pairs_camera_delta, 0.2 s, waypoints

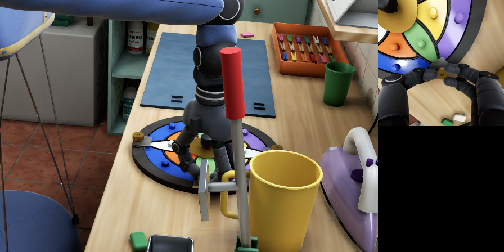R 28 108 1226, -7 88 46, 74 36 -57, 13, tips 0 -19 158, 15 16 160, -15 17 160. Base. Camera 1522, 7 -89 -46

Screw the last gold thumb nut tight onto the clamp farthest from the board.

position x=+0 y=+1 z=-1 rotation rx=+0.5 ry=-4.3 rz=-2.2 grip=+5 thumb thumb_x=+0 thumb_y=-2 thumb_z=+0 index index_x=+0 index_y=+2 index_z=+0 middle middle_x=+0 middle_y=+3 middle_z=-1 | base forward=+0 left=+0 turn_left=+0.0
